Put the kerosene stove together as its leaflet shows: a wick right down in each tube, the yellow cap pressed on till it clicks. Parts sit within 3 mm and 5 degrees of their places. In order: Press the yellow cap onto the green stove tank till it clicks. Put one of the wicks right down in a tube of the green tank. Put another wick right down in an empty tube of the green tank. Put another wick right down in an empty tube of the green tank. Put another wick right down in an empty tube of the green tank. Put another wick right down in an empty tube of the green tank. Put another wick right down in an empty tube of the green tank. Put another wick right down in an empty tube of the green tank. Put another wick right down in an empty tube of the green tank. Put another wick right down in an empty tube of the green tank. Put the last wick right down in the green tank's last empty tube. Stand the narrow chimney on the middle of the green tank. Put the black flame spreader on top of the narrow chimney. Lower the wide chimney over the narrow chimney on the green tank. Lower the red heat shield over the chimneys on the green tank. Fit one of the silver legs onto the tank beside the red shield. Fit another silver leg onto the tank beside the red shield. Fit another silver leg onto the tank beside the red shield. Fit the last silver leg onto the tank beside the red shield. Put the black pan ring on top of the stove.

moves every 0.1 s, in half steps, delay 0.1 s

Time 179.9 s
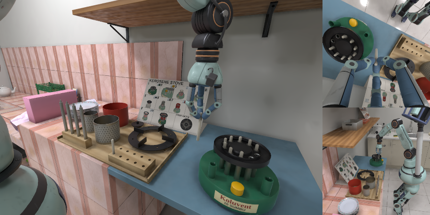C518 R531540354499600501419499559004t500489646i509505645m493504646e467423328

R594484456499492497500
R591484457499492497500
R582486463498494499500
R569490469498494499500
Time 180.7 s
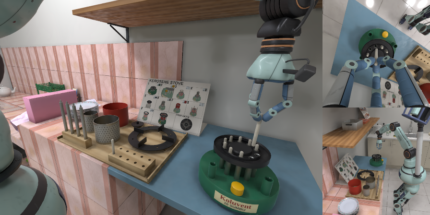C518 R563535339500600500414500551004t500489646i509505645m493504646e485435323

hold
R499502502
hold
hold
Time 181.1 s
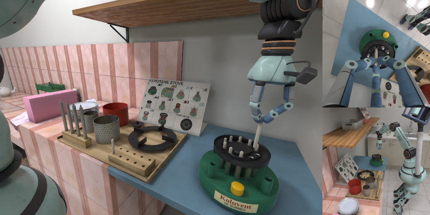C518 R563536339500600500414500551004t500489646i510504646m493504646e486436323

hold
R500522500
R501542503
R501546503
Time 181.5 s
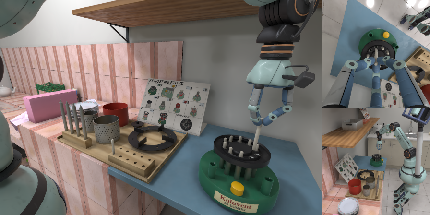C518 R563539339500600500414500551004t500489646i510504646m493504646e486436324

R500542500
R500546500
R500554500
R499560502
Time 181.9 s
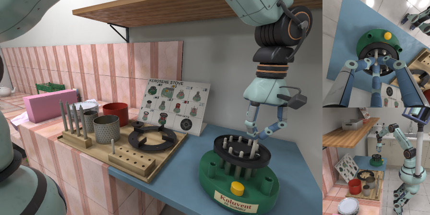C518 R563550339500600500414500551004t500489646i510504646m493504646e489440325

R499560502
R499550502
R499534502
R499518502
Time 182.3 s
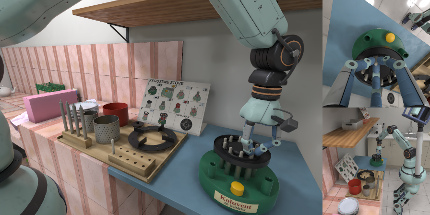C518 R563562340500600500414500551004t500489646i510504646m493504646e494446326

hold
hold
Rt500506497i494496497m506496497
R500496500t500502499i498499499m502499499
R500484500t500499500i501501500m499501500
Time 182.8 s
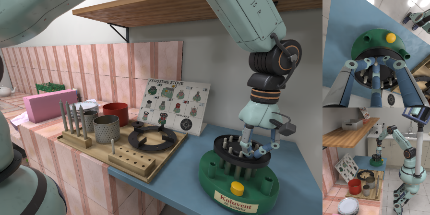C518 R563563340500600500414500551004t500489646i510504646m493504646e494447326

R500472500t500497500i503501500m497502500
R496468502t500495500i504502500m496502500
R491470503t500489500i509506500m489506500
R472480510t500492500
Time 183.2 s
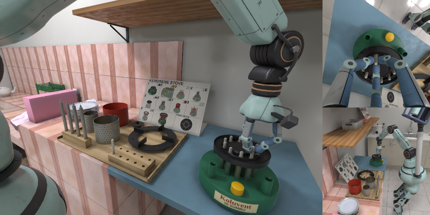C518 R563558340500600500414500551010t500485646i512506646m490506646e492444326

R450488517
R426492528t500499501i502502501
R411492533
R403490534
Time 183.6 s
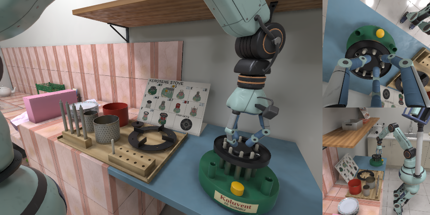C518 R552555344501600500414501551029t500477646i520511646m481511646e485437328

R401490538
R401492538
R402492536
R399492537
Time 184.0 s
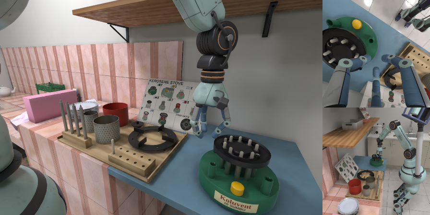C518 R530553351501600500414501552030t500477647i520512647m480511646e472427330

R399494537
R402498536
R402500536
R401504538503500502500
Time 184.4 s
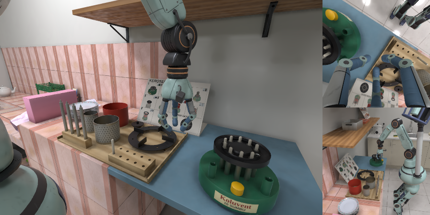C518 R508551359501600499414501551030t500477647i520512647m480511646e459421332

R402506536
R402508536501500503500
R402510536
R402510536
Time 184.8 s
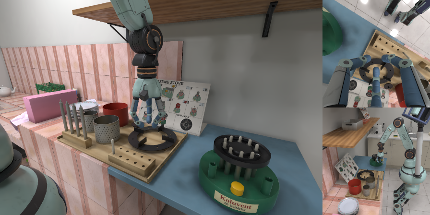C518 R486552367501600500414501551030t500477647i520512647m480511646e449417334

R402510536
R403512534
R411512533
R429514528
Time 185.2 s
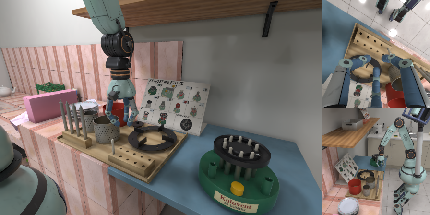C518 R464555375501600500414501552030t500477647i520512647m480511646e442416337

R452516519
R476522511
R493524503
R500518500
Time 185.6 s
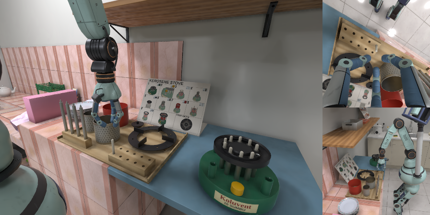C518 R453558379501600500414500551030t500477647i520512647m480511646e439418341

R502510501
hold
R500502500
hold
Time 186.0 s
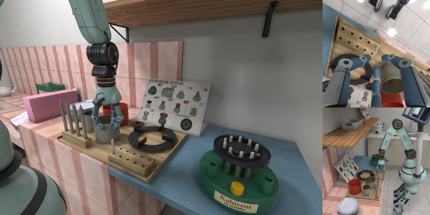C518 R453561379500600500414500551030t500477647i520512647m480511646e440419344

hold
hold
R500522500t500506500i495497500m504498501
R501544498
R501556498t500506500i495497500m504498500
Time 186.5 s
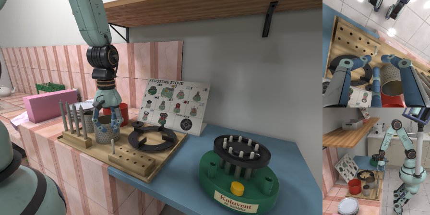C518 R453565379500600500414500551025t500480647i518510647m482510647e441420346

R500560500t500506500i495497500m505497500
R500546500t500506500i495497500m505497500
R500526500t500506500i495497500m505497500
R500510500t500502499i497498499
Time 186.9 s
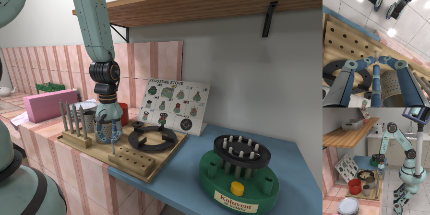C518 R453576379500600500414500551011t500488647i512507647m487507647e445428356

R500504500t500505498i494497497m506497497
Rt500507497i491494495m510495495
Rt500509495i489493493m512493493
Rt500508496i489494494
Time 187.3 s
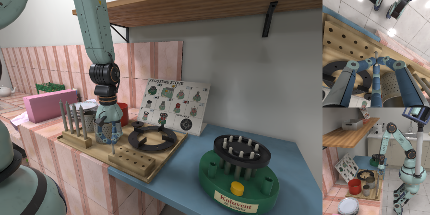C518 R453577379500600500414500551004t500491646i509505646m490506646e445429357

Rm510494494
hold
hold
R500484500
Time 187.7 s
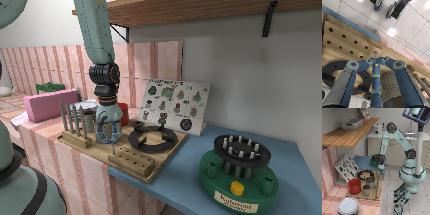C518 R453577379500600500414500551004t500491646i509505646m490505646e445429357

R500466500
R500448500
R504436498
R521446490500504500500
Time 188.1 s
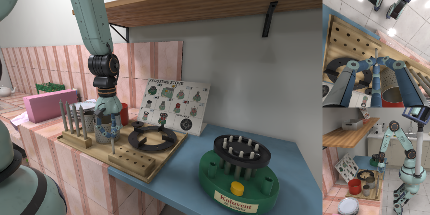C518 R453568379500600501414500551004t500491646i509505646m490505646e443424351

R541462481500510500500
R565470474499514502500
R586466468499518502500
R596464463498522499500
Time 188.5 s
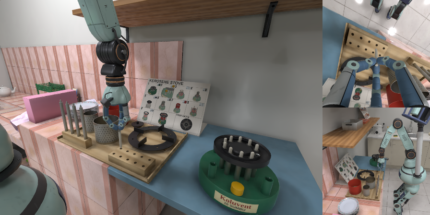C518 R464559374499600501419499558004t500491646i509505646m490505646e443419341

R596464463498526499500i489496494
R598464464498528499500
R598464464498528499500
R600466465498530499500
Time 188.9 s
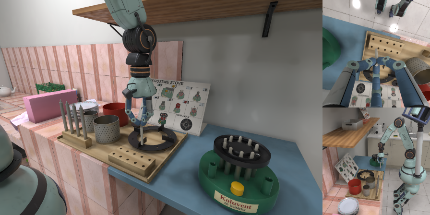C518 R486551366499600501432499573004t500491646i509505646m490505646e448416333

R601468466499530497500
R602470469498530499500
R605472471498532499500
R606476474498532499500
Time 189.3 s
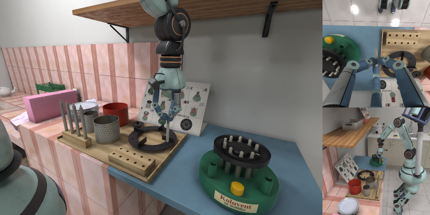C518 R508543359499600501451499587004t500491646i509505646m490505646e454417329

R604480477498530499500
R605482476498530499500
R606484474499530497500
R607486472499528497500
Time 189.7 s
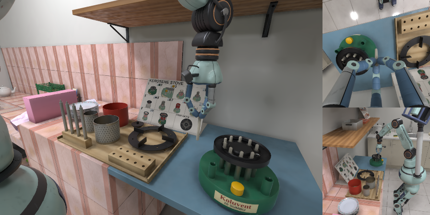C518 R531539354499600500473499596004t500491646i509505646m490505646e465422328

R605486471498526499500
R604488470498524499500
R604488470501522498500
R590490473501518498500
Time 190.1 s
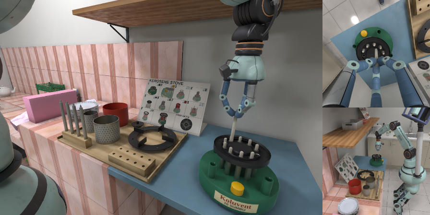C518 R555536347499600500492500600004t500491646i509505646m490505646e479431327

R572494478499514497500
R546498485499508497500
R523504494501504498500
R508506498
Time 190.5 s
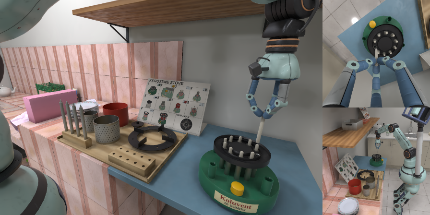C518 R569535343500600500501500600004t500491646i509505646m490505646e489440325

R502506501
R500504500498500499500
hold
hold
